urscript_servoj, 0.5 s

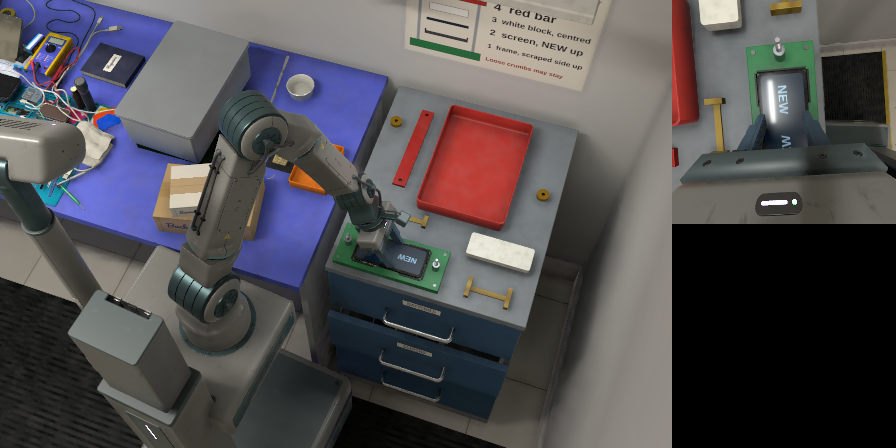R joints 13 25 -20 133 -53 14 -75, 379 -271 38, 4 -40 -91, -99 -10 0, 52. Torso joints 427. Base. Camera -461 -603 1689, 44 25 -86, 43 -90 -4
servoj([0.2240, 0.4407, -0.3460, 2.3277, -0.9248, 0.2366, -1.3045])
rq_move(136)
set_torso([0.427])
set_base([0.000, 0.000, 0.0000])

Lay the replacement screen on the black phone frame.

servoj([0.2397, 0.4312, -0.3301, 2.3231, -0.9135, 0.2488, -1.3222])
set_base([0.000, 0.000, 0.0003])
